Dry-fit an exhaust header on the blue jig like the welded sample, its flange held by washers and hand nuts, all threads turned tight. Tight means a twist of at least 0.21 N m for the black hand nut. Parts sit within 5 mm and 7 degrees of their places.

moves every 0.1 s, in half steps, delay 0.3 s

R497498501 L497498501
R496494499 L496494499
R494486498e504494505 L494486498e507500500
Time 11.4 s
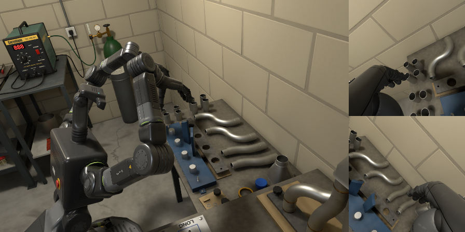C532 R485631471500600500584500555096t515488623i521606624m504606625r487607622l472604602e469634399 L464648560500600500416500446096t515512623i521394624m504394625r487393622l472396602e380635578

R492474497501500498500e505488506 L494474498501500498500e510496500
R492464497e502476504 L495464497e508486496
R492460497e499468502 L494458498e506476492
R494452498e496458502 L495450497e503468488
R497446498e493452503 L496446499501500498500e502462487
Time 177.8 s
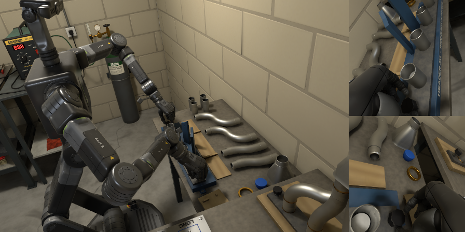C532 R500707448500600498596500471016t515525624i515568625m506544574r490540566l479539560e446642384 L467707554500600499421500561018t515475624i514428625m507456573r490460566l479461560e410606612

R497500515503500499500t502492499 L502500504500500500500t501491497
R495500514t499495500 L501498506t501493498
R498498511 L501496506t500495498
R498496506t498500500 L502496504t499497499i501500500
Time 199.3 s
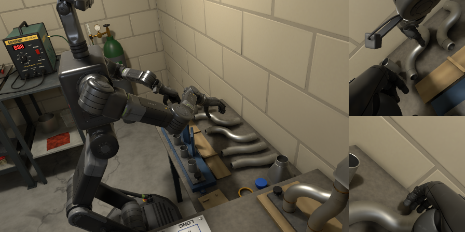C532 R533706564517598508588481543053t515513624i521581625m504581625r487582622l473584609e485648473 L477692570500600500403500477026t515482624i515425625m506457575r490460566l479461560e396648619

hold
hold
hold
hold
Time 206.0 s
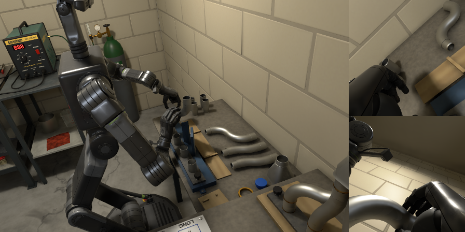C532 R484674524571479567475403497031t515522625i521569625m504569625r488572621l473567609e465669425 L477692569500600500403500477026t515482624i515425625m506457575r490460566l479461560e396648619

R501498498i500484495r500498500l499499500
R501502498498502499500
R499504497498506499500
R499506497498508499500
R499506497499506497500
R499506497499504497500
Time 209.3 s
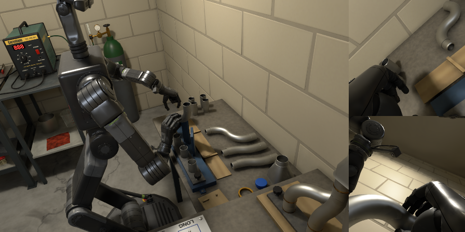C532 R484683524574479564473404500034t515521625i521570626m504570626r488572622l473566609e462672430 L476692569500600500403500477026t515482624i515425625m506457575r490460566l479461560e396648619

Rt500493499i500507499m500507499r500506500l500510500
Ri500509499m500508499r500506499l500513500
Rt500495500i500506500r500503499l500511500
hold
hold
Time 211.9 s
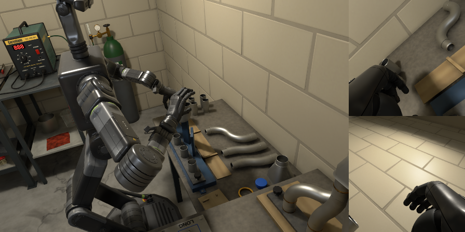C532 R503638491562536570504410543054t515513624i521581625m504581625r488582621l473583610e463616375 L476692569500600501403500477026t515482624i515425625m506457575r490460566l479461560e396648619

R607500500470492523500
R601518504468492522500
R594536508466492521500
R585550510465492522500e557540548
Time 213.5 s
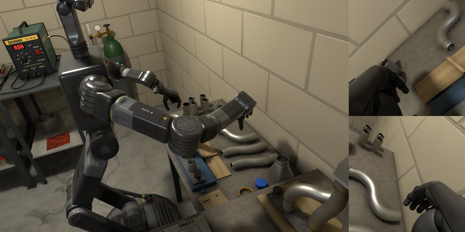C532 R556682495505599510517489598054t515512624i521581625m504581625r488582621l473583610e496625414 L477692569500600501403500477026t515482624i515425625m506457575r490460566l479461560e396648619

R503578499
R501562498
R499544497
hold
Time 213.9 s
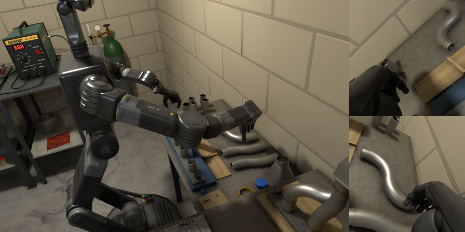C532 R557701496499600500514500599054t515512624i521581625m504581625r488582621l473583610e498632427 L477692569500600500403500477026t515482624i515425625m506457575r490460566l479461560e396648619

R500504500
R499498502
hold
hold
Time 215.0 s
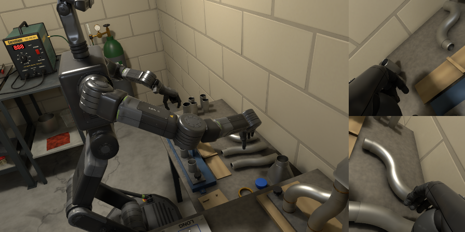C532 R557707496500600500514500599054t515512624i521581625m504581625r488582621l473583610e497635429 L477692569500600500403500477026t515482624i515425625m506457575r490460566l479461560e396648619

R497526498t500503500i500497500m500497500r500497500l500499500
R496536499t500505500i500495500m500495500r500495500l500497500
R497534501t500505500i500495500m500495500l500496500
R498532499t500505500i500495500m500495500r500495500
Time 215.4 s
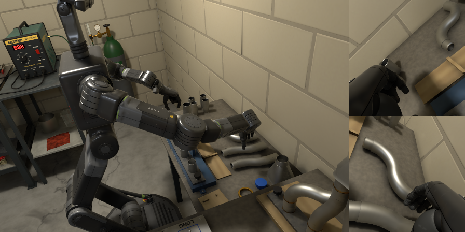C532 R557709496500600500514500599053t515513624i521581625m504581625r488581621l473583610e497636430 L477692569500600500403500477026t515482624i515425625m506457575r490460566l479461560e396648619

R497526501t500504500i500495500m500495500r500495500l500497500
R498514499t500504500i500495500m500495500r500495500l500497500
Rt500504500i500495500m500501500r500495500l500496500
Rt499504500i500495500m500502500r500501500
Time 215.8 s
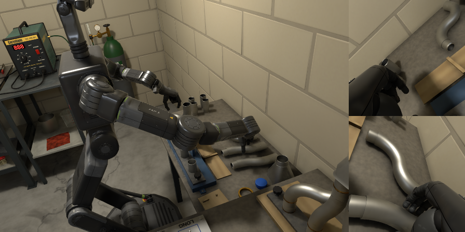C532 R557716496499600500514500599040t515519624i521574625m504574625r488575621l473579610e496639434 L477692569500600500403500477026t515482624i515425625m506457575r490460566l479461560e396648619

Rt499499500i500495500m500502500l500496500
Rt500506499i500497500m500497500r500499500l500493500
Rt501518496i500491498m500494499
Rt503530491i500486496m500491498r500497500
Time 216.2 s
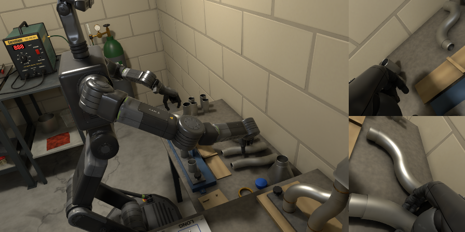C532 R557717496500600500514500599037t515521625i521570626m504575625r488574621l472575610e496640434 L477692569500600500403500477026t515482624i515425625m506457575r490460566l479461560e396648619

R498494499t503531490i500484495m500492498r500496499
R498482499t503531490i499482495m500491498l500498499
R498466499501498498500m501490497r500495499
R495444497508496496500i499482494l500498500
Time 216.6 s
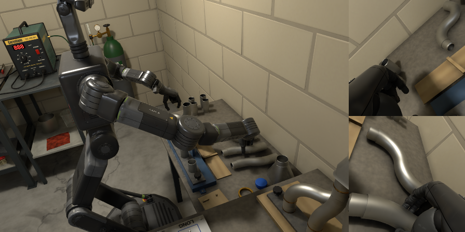C532 R557717496500600500514500599032t515523624i521570626m504572625r487573622l472570610e496640434 L477692569500600500403500477026t515482624i515425625m506457575r490460566l479461560e396648619

R491426489513494495500i500481494
R479412478521492490500
R468404466525488485500
R451404455528486483500t501531489l500498500
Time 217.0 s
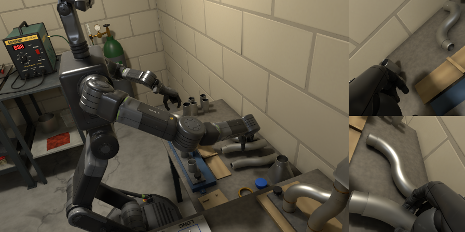C532 R556708495502600504512495599032t517523624i521569626m504570625r487571621l472568609e496637426 L477692569500600500403500477026t515482624i515425625m506457575r490460566l479461560e396648619

R443404449530486481500
R431414445529486479500
R425422446529488476500
R420430450530488474500
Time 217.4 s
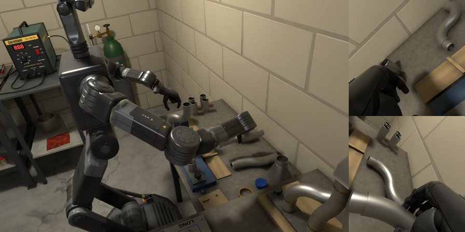C532 R548690488512597523502477597032t517523624i521569626m505570625r487571621l472567609e488633404 L477692569500600500403500477026t515482624i515425625m506457575r490460566l479461560e396648619

R417436455528488473500
R412444462528490470500
R409450470526492469500
R410460480523492470500t499531489r501497500l501499500
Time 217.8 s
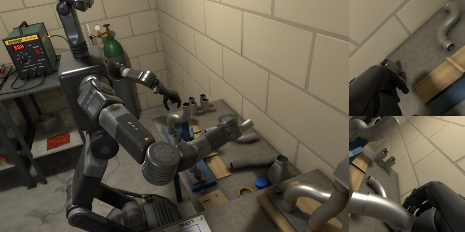C532 R534675478526587543488459590032t517523624i521569626m505570625r487570621l472567609e472628385 L477692569500600500403500477026t515482624i515425625m506457575r490460566l479461560e396648619

R411466488522492471500e440452457
R414474502520494470500e452456467
R417478511520496470500e461468478
R417488526519498469500e467490487
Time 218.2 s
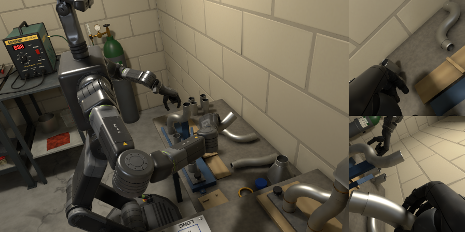C532 R516667474540571558474448582032t517523624i522569626m505570625r488571622l473566609e456620373 L477692569500600500403500477026t515482624i515425625m506457575r490460566l479461560e396648619

R420494540518498466500
R422502553519500465500
R430506564520500463500
R440514570518500464500
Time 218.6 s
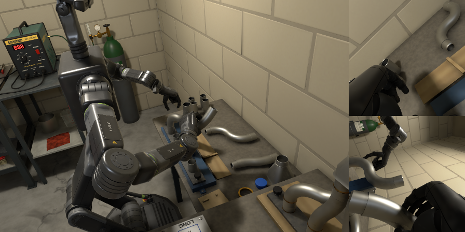C532 R500663478552553567461445574032t517523624i522569626m505570625r488571622l473566609e449618369 L477692569500600501403500477026t515482624i515425625m506457575r490460566l479461560e396648619

R447520578518502464500
R456524582516502465500m500492497r500496499
R464526582515502467500
R473528576511502469500
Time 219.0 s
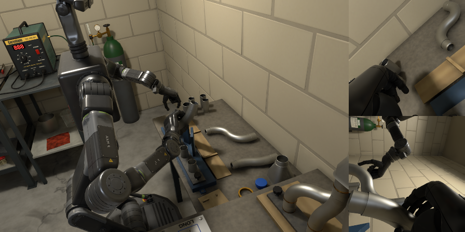C532 R488665492564529572448447567032t517523624i522569626m505570625r488571622l473566609e438641375 L476692569500600501403500477026t515482624i515425625m506457575r490460566l479461560e396648619

R480528564511504473500
R487526547509502480500
R492524533507502486500
R496516519504500491500
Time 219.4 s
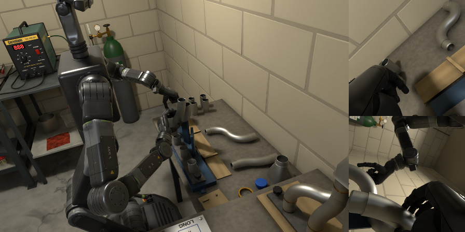C532 R482670507569508572439453564032t517523624i522569625m505570625r488570622l473566609e430660389 L476692569500600500403500477026t515482624i515425625m506457575r490460566l479461560e396648619

R499508509
hold
hold
hold
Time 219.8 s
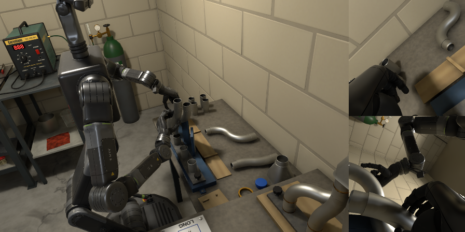C532 R481673512570500571436456563032t517523624i522569625m505570625r488570622l473566609e428665395 L476692569500600500403500477026t515482624i515425625m506457575r490460566l479461560e396648619

hold
hold
R504500501t499531489m500493498l499499500
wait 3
Rt498531489r501496499l500501500
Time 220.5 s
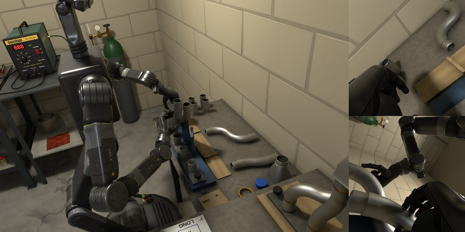C532 R481674512570500571436456563032t517523624i522569625m505570625r488570622l473566610e428665395 L476692569500600500403500477026t515482624i515425625m506457575r490460566l479461560e396648619

R500498500498502499500
R500502500498502496500
R500504500496502495500l500499499
R500508500495502494500
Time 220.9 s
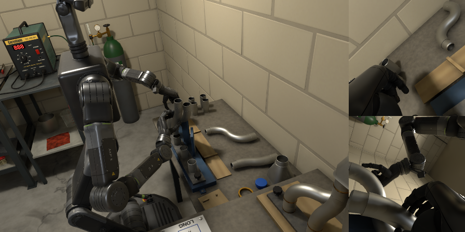C532 R481674512570500571436456563032t516523624i522569625m505570625r488570622l473567610e428666395 L476692569500600500403500477026t515482624i515425625m506457575r490460566l479461560e396648619

R497508501495502494500
R497508501496502495500
R499508502
R502508501
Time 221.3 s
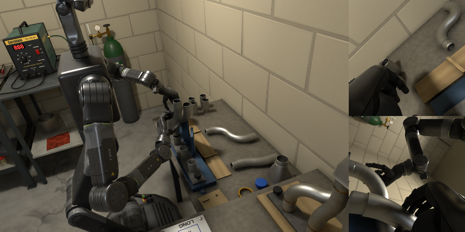C532 R481675512571499570435461566032t516523624i522569625m505570625r488570622l473566609e427666396 L476692569500600500403500477026t515482624i515425625m506457575r490460566l479461560e396648619

R503508499
R503508499
R501510498
R500510500
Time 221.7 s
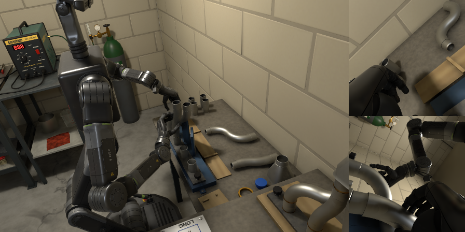C532 R481677512572499570435462566032t516523624i522569625m505570625r488570622l473566609e427666396 L476692569500600500403500477026t515482624i515425625m506457575r490460566l479461560e396648619

R500510500
R502510501
R502512501
R500510500
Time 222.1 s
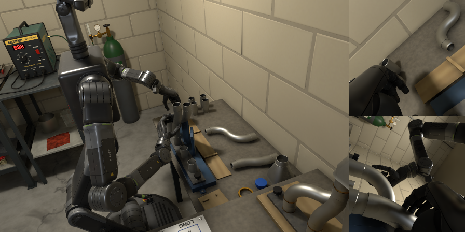C532 R481680512572499570435462566032t516523624i522569625m505570625r488570622l473566609e426667397 L476692569500600500403500477026t515482624i515425625m506457575r490460566l479461560e396648619

R500510500
R501510498
hold
hold
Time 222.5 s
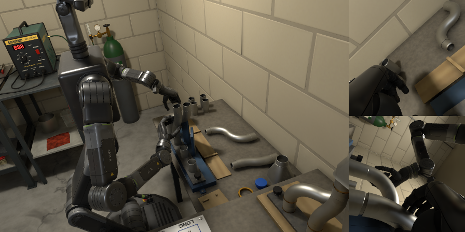C532 R481682512572499570435462566032t516523624i522569625m505570625r488571622l473566609e426667398 L476692569500600500403500477026t515482624i515425625m506457575r490460566l479461560e396648619

hold
R502500501t499516496i499491498m500496499r500498499
Rt501500500i500499500m500499500r500499500
R500500500t500499500i500501500m500501500r500501500l500501500
Rt500499500i500502500m500502500r500502500l500502500
Rt500499500i500502500m500503500r500503500l500503500
Rt500498500i500503500m500503500r500503500l500504500
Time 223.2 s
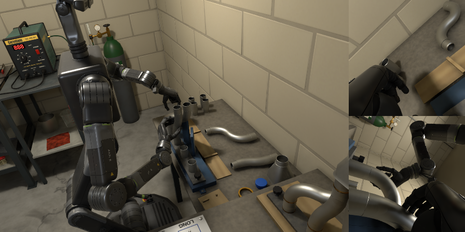C532 R481683512572499570435462566035t516520625i521570626m504571625r488571622l473566609e425668398 L476692569500600500403500477026t515482624i515425625m506457575r490460566l479461560e396648619

Rt499492500i500508500m500508500r500508500l500513501
Rt499493500l500513501
Rt499496500m500504500r499505500
hold
hold
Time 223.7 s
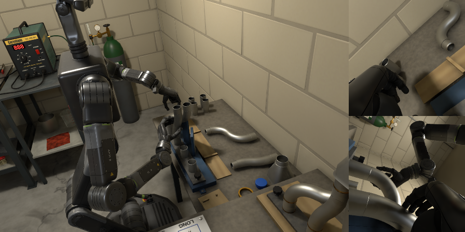C532 R481683512572499570435462566046t516516625i521576626m504577625r488577622l473576609e425668398 L476692569500600500403500477026t515482624i515425625m506457575r490460566l479461560e396648619

hold
hold
hold
R496500495
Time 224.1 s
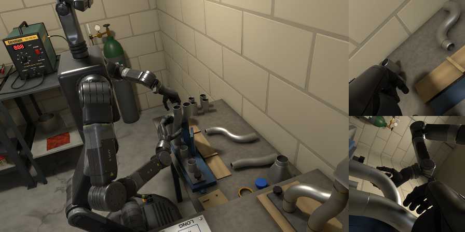C532 R481683512572499570435462566051t515514625i521579626m504580625r487580622l473581610e425668398 L476692569500600500403500477026t515482624i515425625m506457575r490460566l479461560e396648619

R487500484
R473500469
R459500457
R457496442495500504500t500498500i500502500m500502500r500502500l499502500
R468484423489500509500
R499476417480500518500
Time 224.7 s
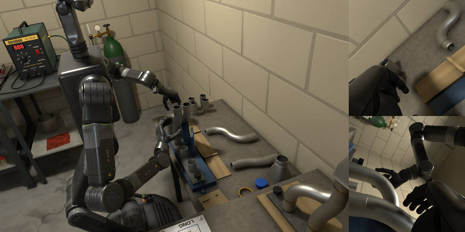C532 R477683508572499570435462566051t515514625i521579626m504580625r487580622l473581610e421664394 L476692569500600500403500477026t515482624i515425625m506457575r490460566l479461560e396648619

R539470425474500524500
R571470439472500527500
R588472453472502530500
R591478466474504531500
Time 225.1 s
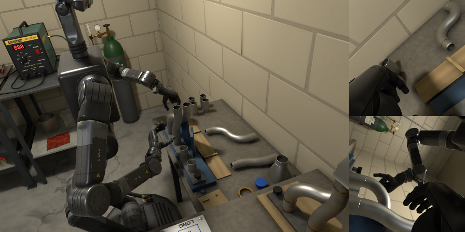C532 R473681493571512569438463570054t515512625i521581626m504581625r487582622l472583610e421649379 L476692569500600500403500477026t515482624i515425625m506457575r490460566l479461560e396648619

R593482474474506531500
R585488478475506529500
R575492483479506527500
R567494487481506524500
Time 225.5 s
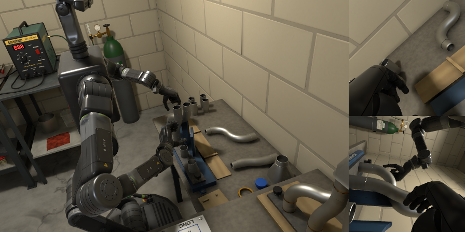C532 R489677484566539564446465577054t515512625i521581626m504581625r487582622l472583610e441632372 L477692569500600501403500477026t515482624i515425625m506457575r490460566l479461560e396648619

R563494490485506521500e551468511
R564496491485508521500e543478512
R561498493484508523500e542486517
R567498495483510525500e547486520
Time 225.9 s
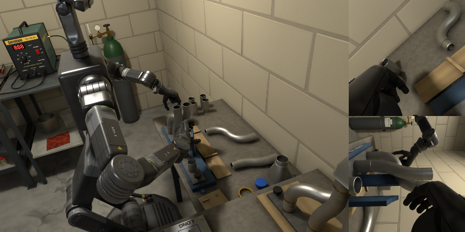C532 R504677480560559554455469584054t515512625i521581626m504581625r487582622l472583610e455621373 L476692569500600501403500477026t515482624i515425625m506457575r490460566l479461560e396648619

R577502494482512529500e551492525
R582506493481514531500e555498533
R586510491480516533500
R587512494480518533500
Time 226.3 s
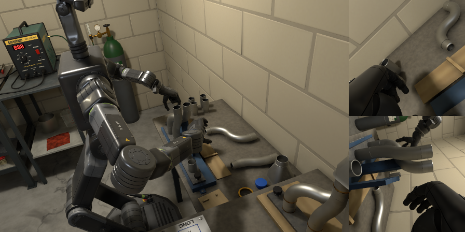C532 R516677478552573543465472589054t515512625i521581626m504581625r487582622l472583610e464619376 L476692569500600501403500477026t515482624i515425625m506457575r490460566l479461560e396648619

R587516494482520534500
R583520496482520534500
R583526496483520532500
R582530498484522530500
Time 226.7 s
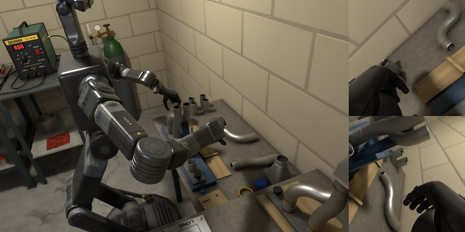C532 R533681476538588528481478596054t515512625i521581626m504581625r487582622l472583610e476620385 L477692569500600501403500477026t515482624i515425625m506457575r490460566l479461560e396648619

R580538496484522530500
R576546499482522529500
R572552498484522528500
R559558499487520523500
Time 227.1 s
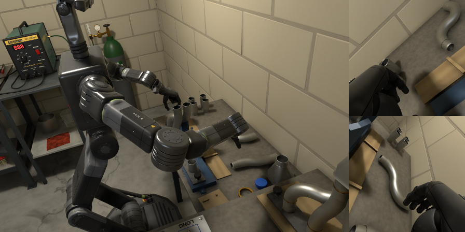C532 R549687474520597513499487599054t515512625i521581626m504581625r487582622l472583610e488622398 L477692569500600501403500477026t515482624i515425625m506457575r490460566l479461560e396648619

R546558497493514514500
R528556498495508507500
R514548497
R506534499498502499500
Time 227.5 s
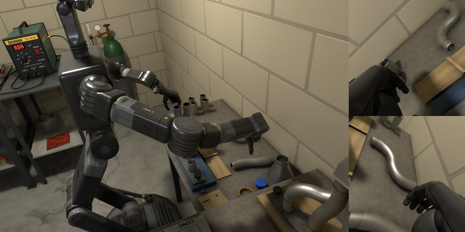C532 R562698473502600502514498599054t515512625i521581626m504581625r487582622l472583610e496627417 L477692569500600501403500477026t515482624i515425625m506457575r490460566l479461560e396648619

hold
hold
hold
R498498499
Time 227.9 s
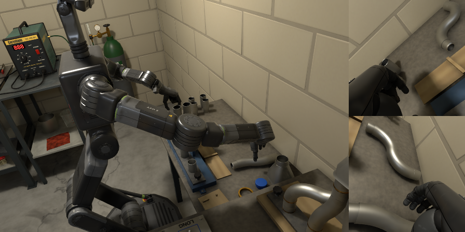C532 R565707473500600500516500599054t515512625i521581626m504581625r487582622l472583610e497631424 L477692569500600500403500477026t515482624i515425625m506457575r490460566l479461560e396648619

hold
hold
R496496499
hold
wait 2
